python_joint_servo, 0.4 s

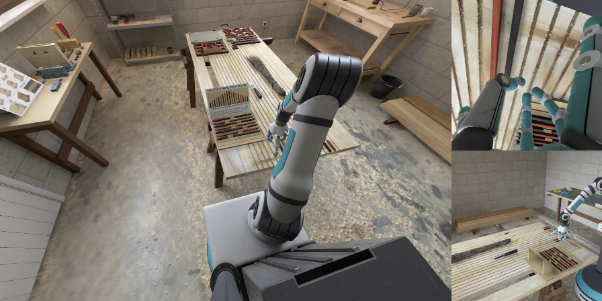R joints 32 31 111 -2 37 -81, 485 -266 808, 1 -3 -100, 63 77 -2, 19, tips 0 -18 147, 113 -37 129, 11 14 147, -10 14 147, -112 -36 129. Torso joints 604. Base. Head -15 56. Camera 11 167 1538, 54 -14 -83, -26 -97 0
arm.servo_j([0.550, 0.542, 1.933, -0.030, 0.648, -1.411])
arm.gripper.move(0.019)
arm.move_thumb(0.000, -0.018, 0.147)
arm.move_index(0.113, -0.037, 0.129)
arm.move_middle(0.011, 0.014, 0.147)
arm.move_ring(-0.010, 0.014, 0.147)
arm.move_little(-0.112, -0.036, 0.129)
torso.move(0.604)
base.move(0.000, 0.000, 0.000)
head.move(-0.260, 0.978)

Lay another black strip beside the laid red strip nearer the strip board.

arm.servo_j([0.465, 0.553, 1.898, -0.016, 0.683, -1.042])
arm.move_index(0.112, -0.037, 0.130)
arm.move_little(-0.113, -0.036, 0.129)
head.move(-0.257, 0.978)
